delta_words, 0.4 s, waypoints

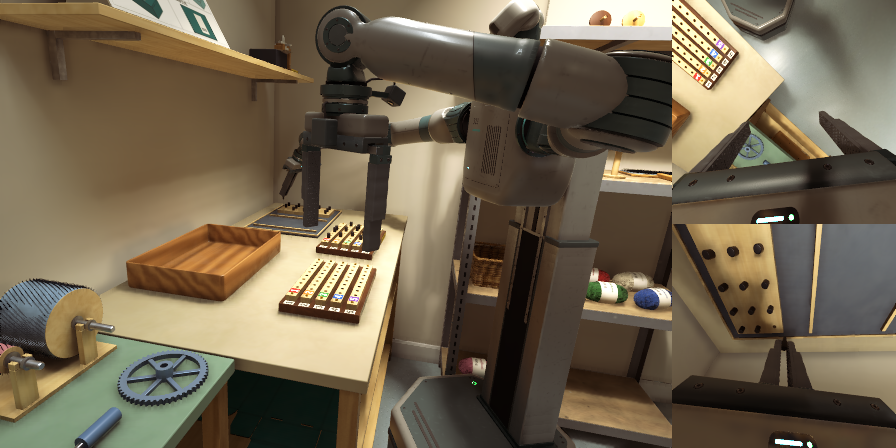R -215 342 1767, -39 90 19, -44 0 -90, 11. L 12 163 574, 0 100 0, 64 0 -77, 128. Base. Camera 1229, 1 26 97, 100 -5 0

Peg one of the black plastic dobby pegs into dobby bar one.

R right 26 up 19 near 168 ccw 18 close 3 L right 0 B500500500
